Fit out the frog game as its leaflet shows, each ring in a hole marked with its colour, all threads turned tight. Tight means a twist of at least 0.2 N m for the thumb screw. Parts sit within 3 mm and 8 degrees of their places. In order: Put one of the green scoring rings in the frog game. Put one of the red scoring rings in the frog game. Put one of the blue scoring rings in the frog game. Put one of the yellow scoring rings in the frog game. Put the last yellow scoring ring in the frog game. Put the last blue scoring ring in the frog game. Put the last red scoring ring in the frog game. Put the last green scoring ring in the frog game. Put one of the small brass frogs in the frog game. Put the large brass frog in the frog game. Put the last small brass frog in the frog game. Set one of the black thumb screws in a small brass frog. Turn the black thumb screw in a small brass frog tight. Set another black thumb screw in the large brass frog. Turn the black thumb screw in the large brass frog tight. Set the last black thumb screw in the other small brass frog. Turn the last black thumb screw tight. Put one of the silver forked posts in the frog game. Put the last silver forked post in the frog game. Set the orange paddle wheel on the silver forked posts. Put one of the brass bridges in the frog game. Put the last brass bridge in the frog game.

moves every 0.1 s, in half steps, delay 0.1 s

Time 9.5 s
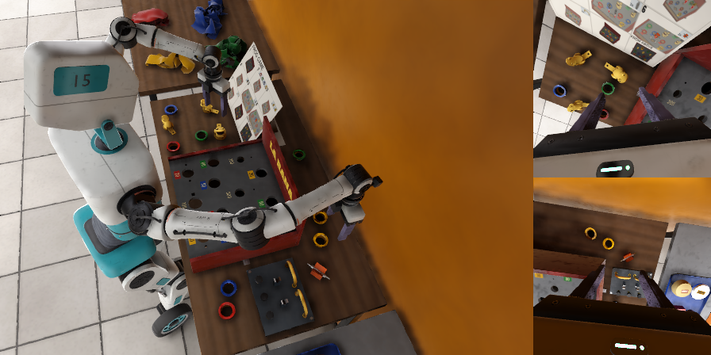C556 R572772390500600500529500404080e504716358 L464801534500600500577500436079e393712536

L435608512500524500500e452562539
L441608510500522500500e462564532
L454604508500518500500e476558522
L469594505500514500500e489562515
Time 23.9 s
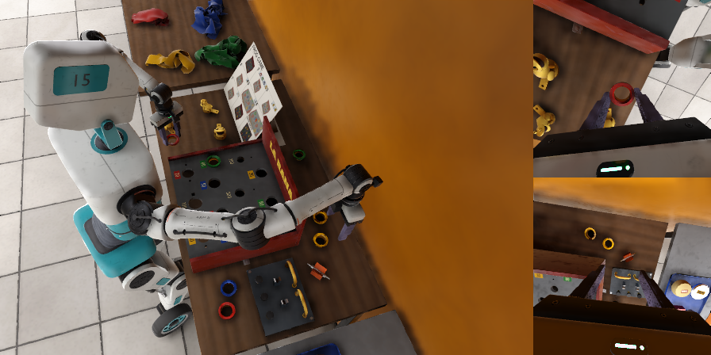C556 R572772390500600500529500404080e504716358 L420827517501600500432500427056e356736550

L537430422e571456493
L545438409
L551448397
L552460391
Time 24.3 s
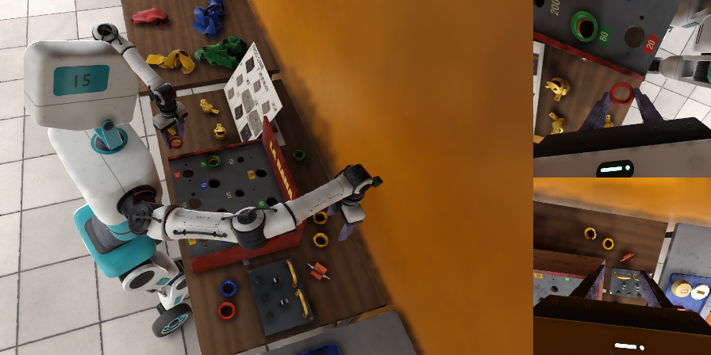C556 R572772390500600500529500404080e504716358 L430811495500600501432500427056e379724546

L552474394
L549488403e601480449
L538514426
L525538450
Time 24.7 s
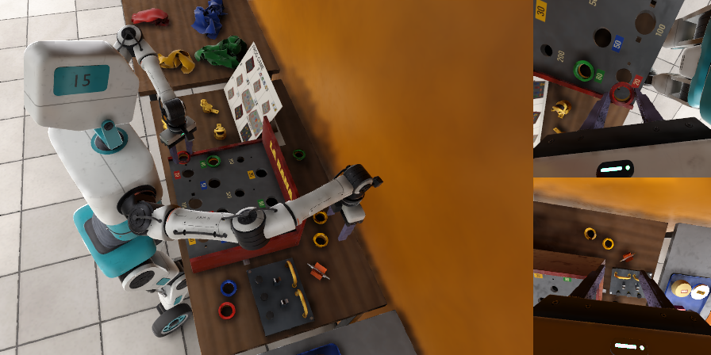C556 R572772389500600500529500404080e504716358 L439808476499600501432500427056e397721538

L512546476
L504540495
L500524500
hold
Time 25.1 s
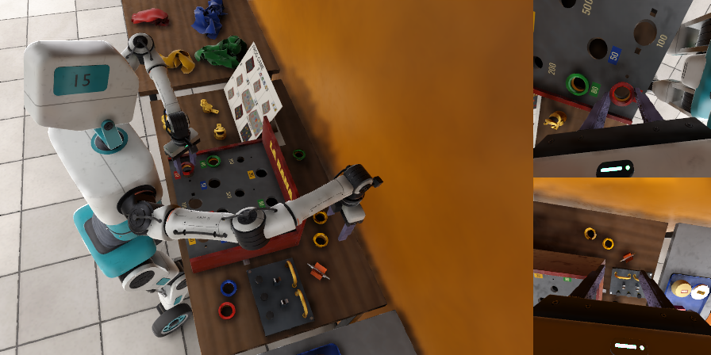C556 R572772390500600500529500404080e504716358 L441817471500600500432500427056e406725533

hold
hold
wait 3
L501506502
L502512503
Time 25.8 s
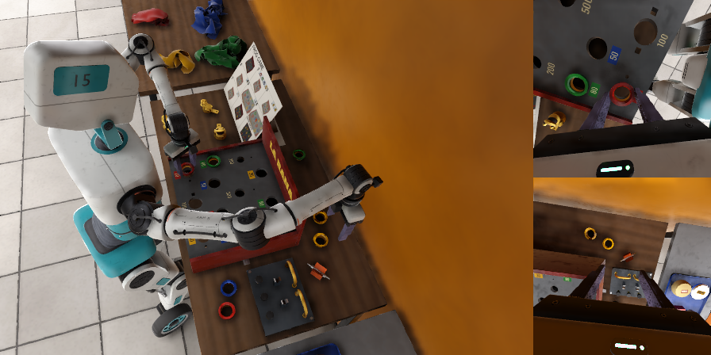C556 R572772389500600500529500404080e504716358 L441817471500600500432500427056e406725534

L501512502
L501510502
L500514500
L500516500
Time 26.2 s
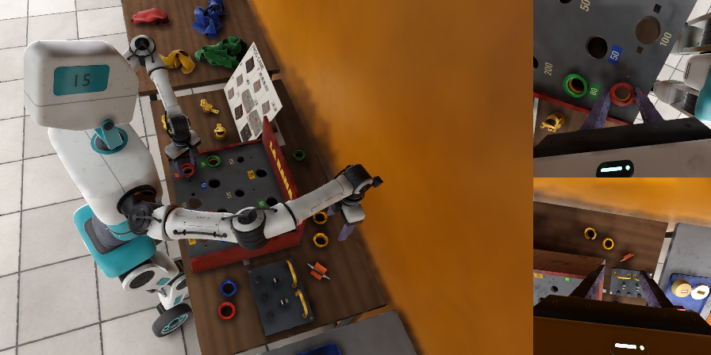C556 R572772389500600500529500404080e504716358 L442820472500600500432500427056e407727534

hold
L500502500
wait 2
L500504500
L500510500500500500512
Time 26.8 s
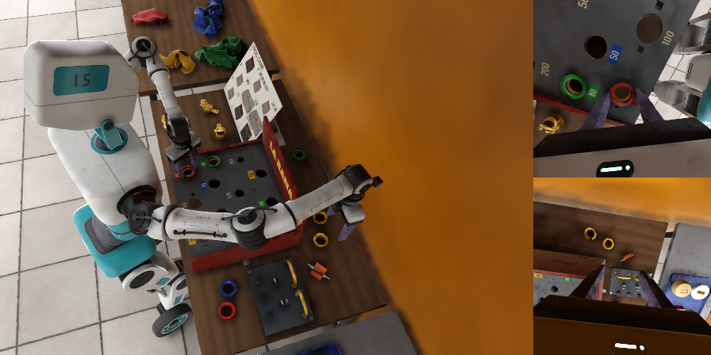C556 R572772390500600500529500404080e504716358 L442822472500600500432500427056e407728534

L500508500
hold
hold
hold
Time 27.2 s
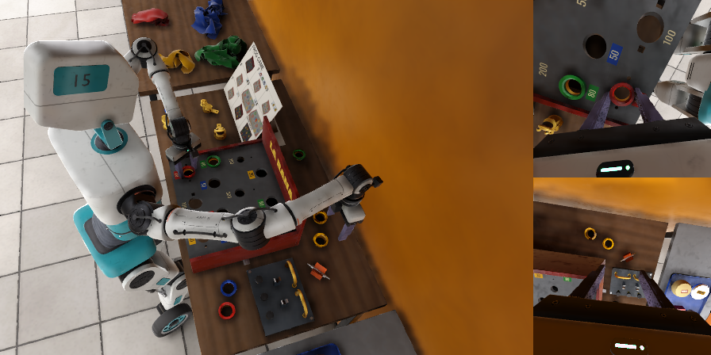C556 R572772389500600500529500404080e504716358 L442823472500600500432500427056e408729534

hold
L500496500
L498478501
L497458507500500500511
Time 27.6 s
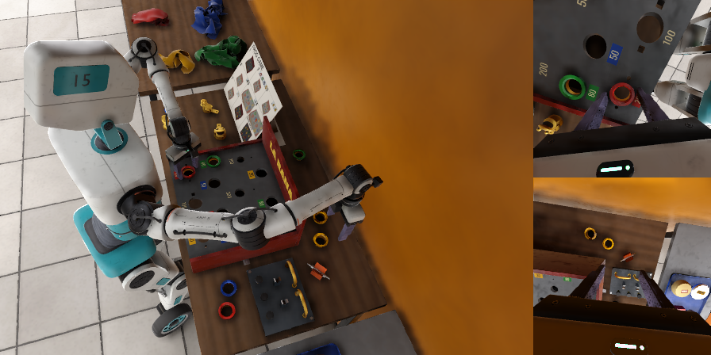C556 R572772389500600500529500404080e504716358 L441822472500600500432500427068e408729534

L489450533
L480454561e430470536
L471472590
L463492610
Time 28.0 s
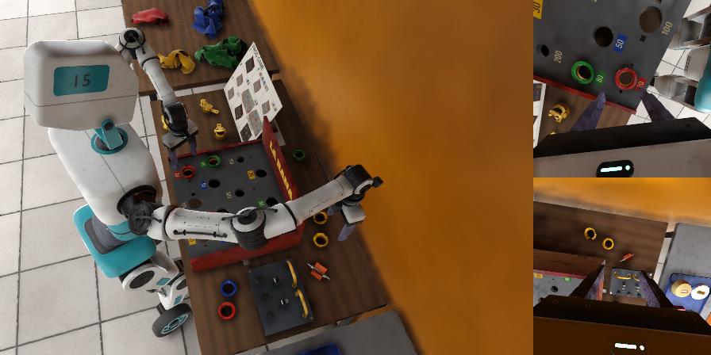C556 R572772389500600500529500404080e504716358 L439812482501600500432500427079e398723538

L460506615
L461514617
L461518617e394518520
L462518616
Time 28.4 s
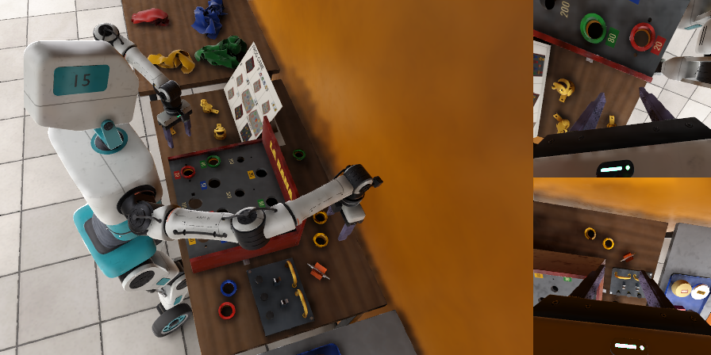C556 R572772390500600500529500404080e504716358 L430814507500600499432499427079e373727548

L462516616
L461518617
L461518617
L462518616
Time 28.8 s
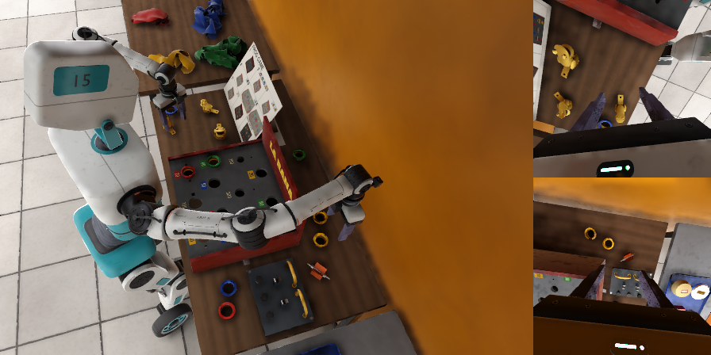C556 R572772389500600500529500404080e504716358 L422818533500600499432499427079e352732549

L462518616e455512493
L462522616e468508493
L464530614e482508496
L467540608
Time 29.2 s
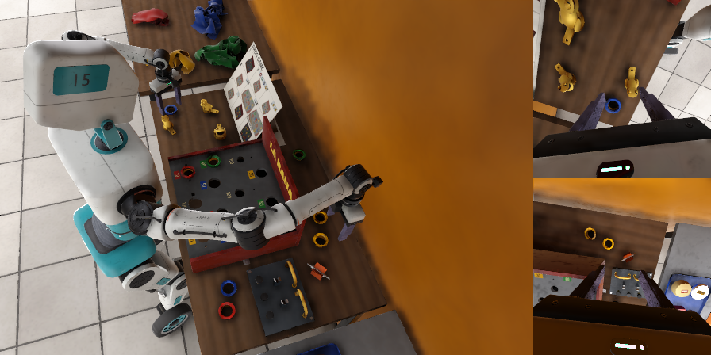C556 R572772389500600500529500404080e504715358 L413823558500600499432499427079e342736548

L475552585
L482564557
L494558529
L500542510
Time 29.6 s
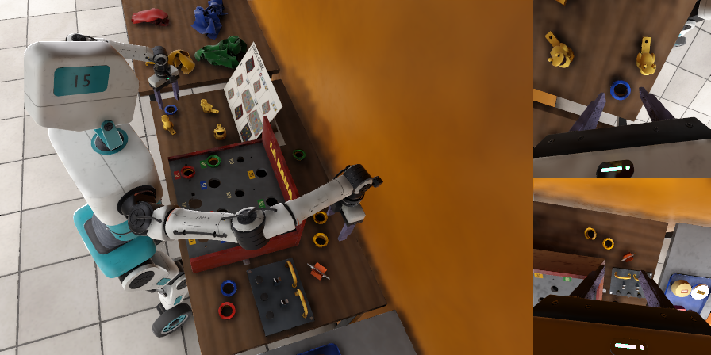C556 R572772390500600500529500404080e504716358 L408835575500600499432499427079e343739548

L503522500
hold
hold
hold
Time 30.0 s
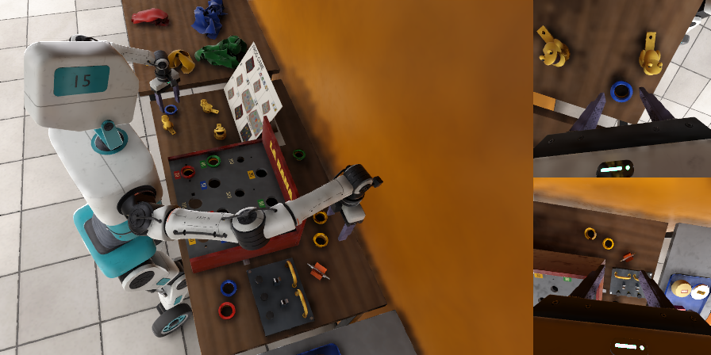C556 R572772389500600500529500404080e504716358 L408839575500600500432500427079e345741549

L500500500
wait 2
L500516503
L500530507
L501532504
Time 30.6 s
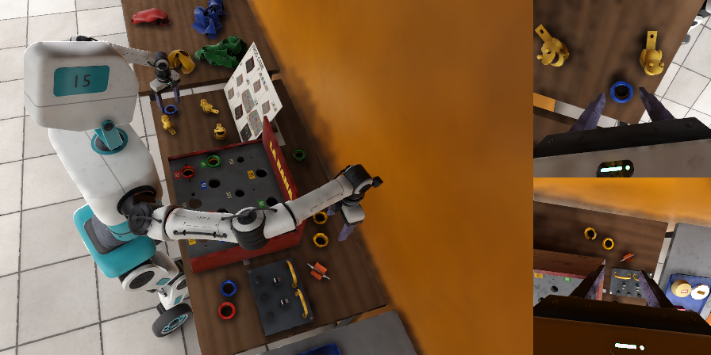C556 R572772389500600500529500404080e504716358 L408841576500600500432500427079e345741549

L501524502
L500512500
hold
hold
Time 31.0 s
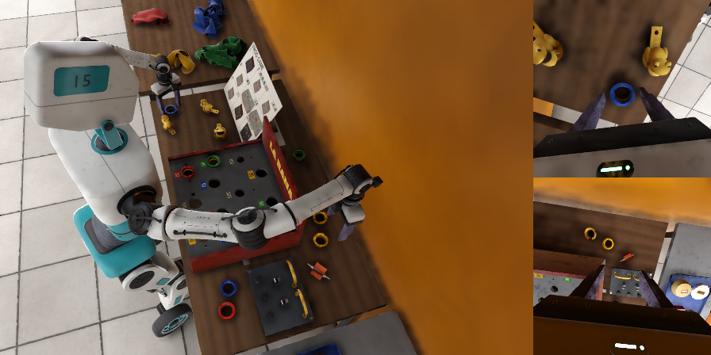C556 R572772389500600500529500404080e504716358 L408845576500600500432500427079e347743549

L501500502500500500460
L501500502500500500460
L500500500500500500460
L500500500500500500460
L500500500500500500490
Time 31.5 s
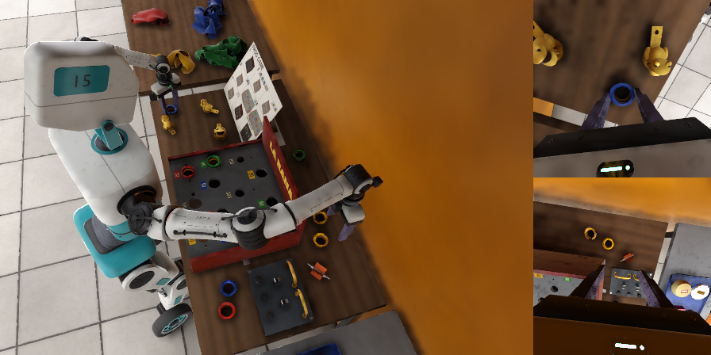C556 R572772389500600500529500404080e504716358 L408845576500600500432500427057e347743549

L500500500502500499490
L500500500502500499490
L500500500500500500500
hold
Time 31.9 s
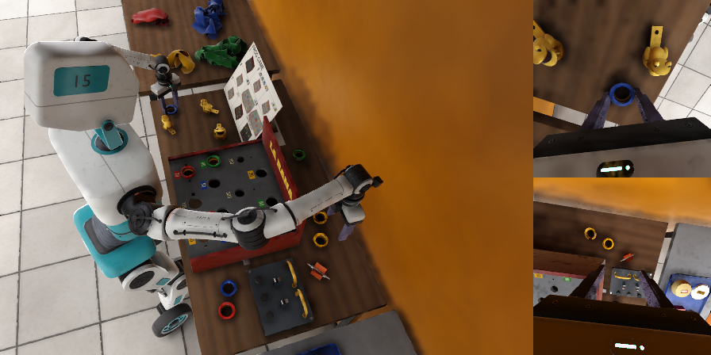C556 R572772389500600500529500404080e504716358 L408845576500600500432501427057e347743549

hold
hold
hold
L500478500
L502450496
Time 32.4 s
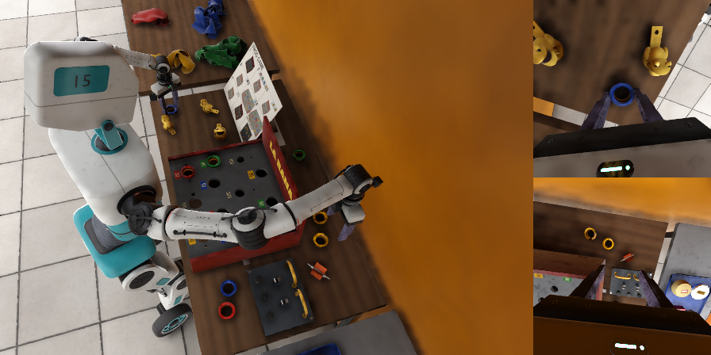C556 R572772390500600500529500404080e504716358 L408844576500600500432500427057e346743549

L510420483
L517402466e481470494
L530406442e492468496
L540424419e507474500
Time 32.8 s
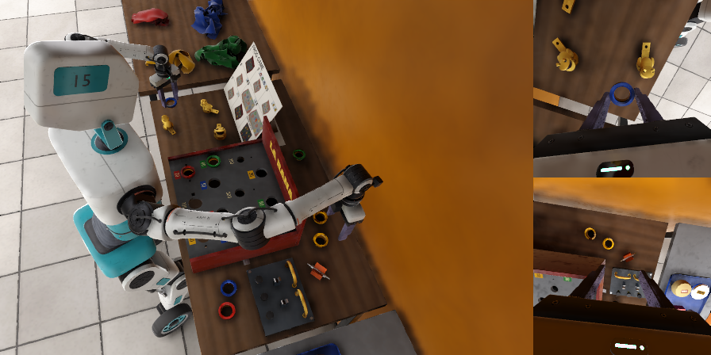C556 R572772390500600500529500404080e504716358 L411827571501600501432501427057e342739548

L552446404e525478504
L556464396e539480506
L558476392e549478507
L558480389e561476506
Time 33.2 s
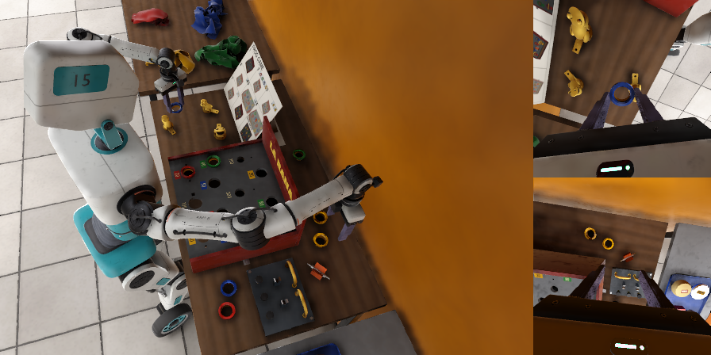C556 R572772389500600500529500404080e504716358 L424816546500600501432501427057e350732549

L558482389e571476503
L558482389e580476499
L557482390e586474493
L558482392
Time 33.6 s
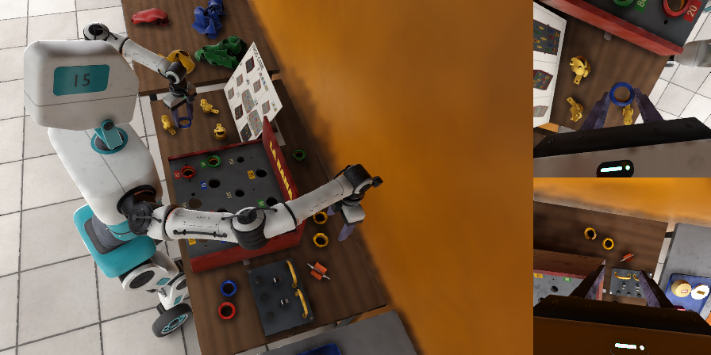C556 R572772390500600500529500404080e504716358 L435812525500600501432500427057e363728549

L558482389
L558482389
L558482392e598476459
L558482392
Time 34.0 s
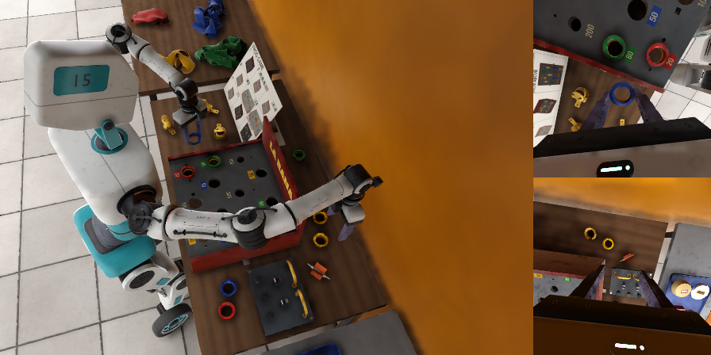C556 R572772390500600500529500404080e504716358 L449808497499600501432500427057e391722541

L558482392
L557486390
L558494392
L556508396499502498500
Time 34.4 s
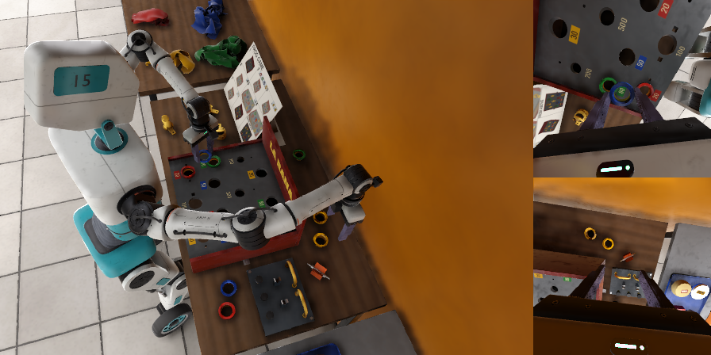C556 R572772390500600500529500404080e504716358 L460805476499600501432500427057e407720531

L543532420
L529550447e545524456
L515550477e524522478
L505540494e511518492
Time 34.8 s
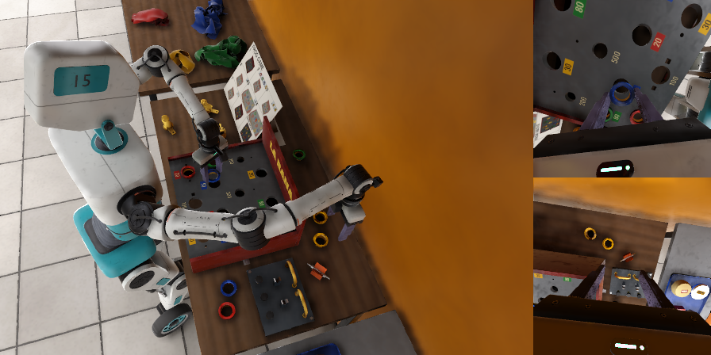C556 R572772389500600500529500404080e504716358 L468813460499600500432500427057e422723517

L501522502
hold
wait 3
L500500500
hold
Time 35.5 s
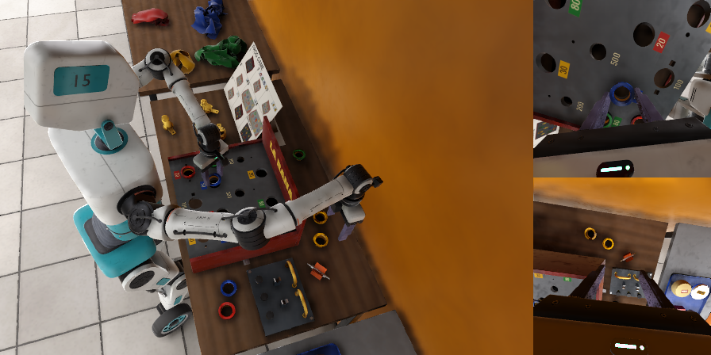C556 R572772389500600500529500404080e504716358 L468817460500600500432500427057e424726516

hold
L501506502
L502512503
L502512503
L501510502
